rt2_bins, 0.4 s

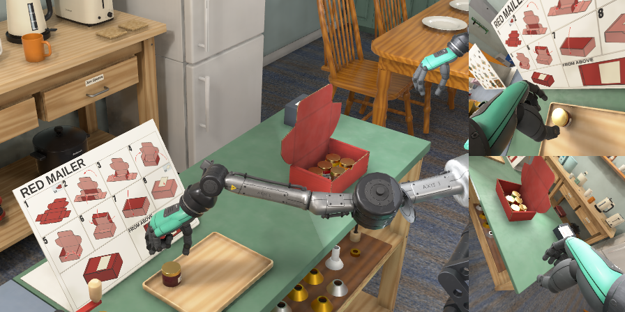R 384 -358 1016, -1 0 -100, 86 50 0, 31, tips 15 24 125, 21 70 125, 4 70 125, -12 70 121, -27 72 109. L 643 611 918, -1 0 -100, -84 -55 0, 40, tips 15 -9 125, 15 -84 125, 6 -44 74, -10 -41 66, -21 -40 59. Base. Camera -76 1454 1805, 47 -72 -50, -83 -55 1

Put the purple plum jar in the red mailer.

0 128 128 128 128 128 128 173 128 128 128 128 128 128 128 128 128 128 128 128 128 128 128 128 127 114 128 128 128 174 128 121 128 128 134 128 128 128 127 128 128 126 128 128 127 128 128 128
